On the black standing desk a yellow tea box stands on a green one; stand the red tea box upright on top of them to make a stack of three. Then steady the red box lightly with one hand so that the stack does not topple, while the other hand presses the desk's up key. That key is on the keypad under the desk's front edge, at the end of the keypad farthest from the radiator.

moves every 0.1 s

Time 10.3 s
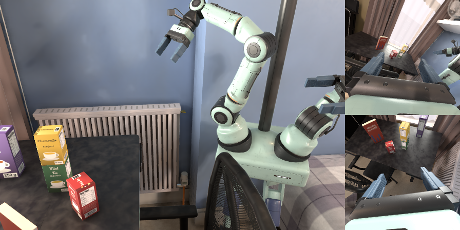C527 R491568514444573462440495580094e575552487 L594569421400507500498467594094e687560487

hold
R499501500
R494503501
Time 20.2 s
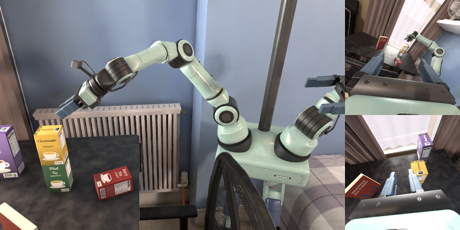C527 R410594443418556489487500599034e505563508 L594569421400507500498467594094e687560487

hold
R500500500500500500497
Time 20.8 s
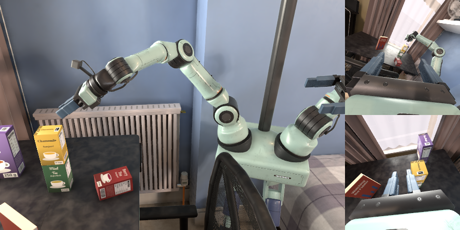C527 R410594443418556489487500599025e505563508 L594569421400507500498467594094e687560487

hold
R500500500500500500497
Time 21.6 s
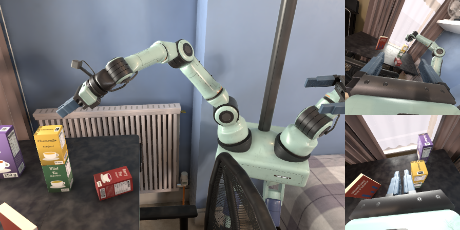C527 R410594443418556489487500599013e505563508 L594569421400507500498467594094e687560487

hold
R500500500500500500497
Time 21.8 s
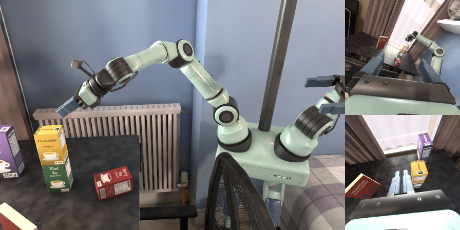C527 R410594443418556489487500599009e505563508 L594569421400507500498467594094e687560487

hold
R500500500500500500540
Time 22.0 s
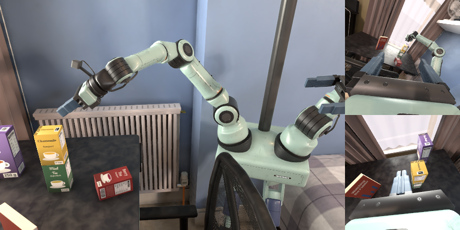C527 R410594443418556489487500599002e505563508 L594569421400507500498467594094e687560487

R503505500500500500540
R507514500500499499540
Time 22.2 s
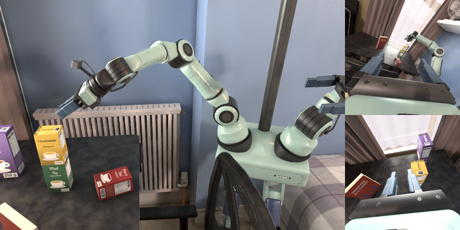C527 R410595443418556489487500599042e505563508 L594569421400507500498467594094e687560487

R514529500501498497540
R522543501501496495540
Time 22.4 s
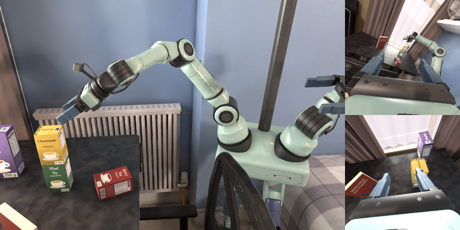C527 R412598443419557488486500599082e506562509 L594569421400507500498467594094e687560487

R529556503502494493500
R534563506503493492500
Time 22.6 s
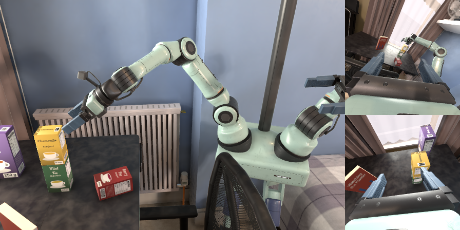C527 R416606443421559487483499599094e509560509 L594569421400507500498467594094e687560487

R538566509503491490500
R540567512503491489500
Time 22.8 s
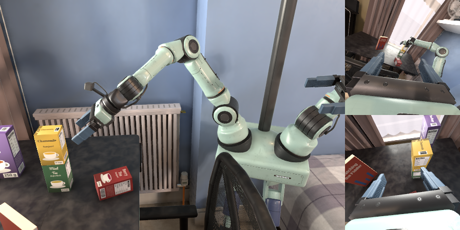C527 R422616444424563484479499598094e512558509 L594569421400507500498467594094e687560487

R542566516503490488500
R543565519504490488500
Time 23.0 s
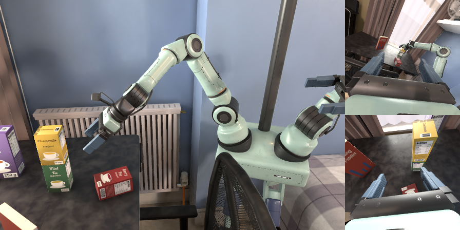C527 R426624445428567482475499597094e514557509 L594569421400507500498467594094e687560487

R544563521504490488500
R545561523504490488500
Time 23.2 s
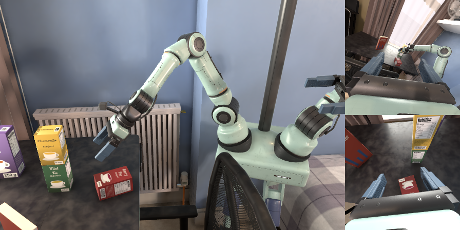C527 R435637449435573479468498595094e517555509 L594569421400507500498467594094e687560487

R545559525503491489500
R544555525503492490500
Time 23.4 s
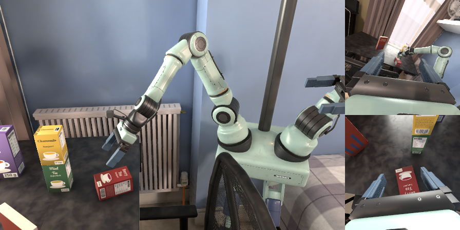C527 R440644452439576478464498593094e518555509 L594569421400507500498467594094e687560487

R538547523502494492500
R531537519501496494500
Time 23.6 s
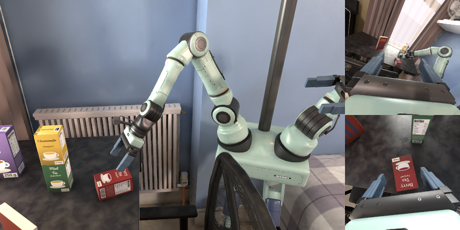C527 R448654457445580476459499591094e518554509 L594569421400507500498467594094e687560487

R522527514501497496500
R515518509
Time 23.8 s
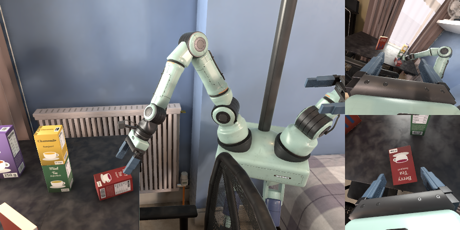C527 R452658459447581475458500591094e518555509 L594569421400507500498467594094e687560487

R508510506
R504505503
